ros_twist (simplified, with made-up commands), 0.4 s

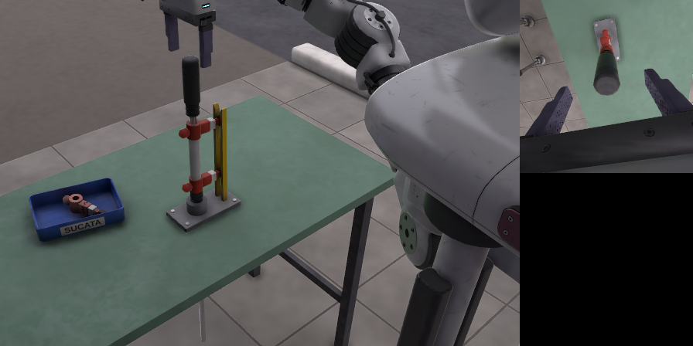R 803 117 402, 0 0 -100, 98 18 0, 90. Base. Camera -148 583 871, 68 -45 -58, -54 -84 3

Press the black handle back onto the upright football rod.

twist: {linear: {x: -0.097, y: -0.022, z: 0.049}, angular: {x: 0.00, y: 0.00, z: 0.00}}
gripper: {position: 0.090}
cmd_vel: {linear: {x: 0.000, y: 0.000}, angular: {z: 0.000}}
